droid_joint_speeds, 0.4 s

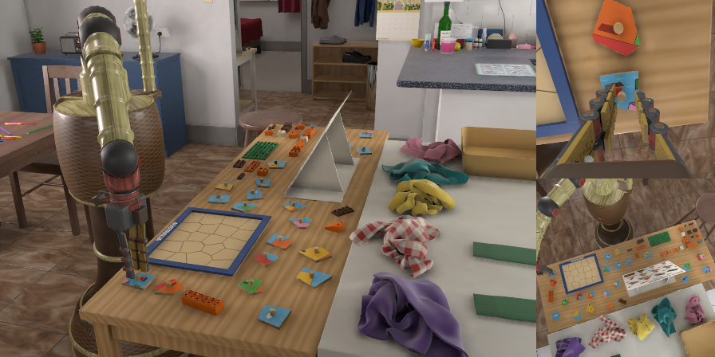R joints 18 64 17 46 0 52 -48, 779 -246 47, 0 0 -100, 50 -87 0, 25. Torso joints 307. Base. Camera 1874 -626 725, -75 54 -38, 59 81 -3

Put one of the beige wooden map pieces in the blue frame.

[-0.01, 0.06, 0.00, -0.03, -0.02, -0.01, 0.02, 1.00, 0.000, 0.000, 0.000, 0.000]
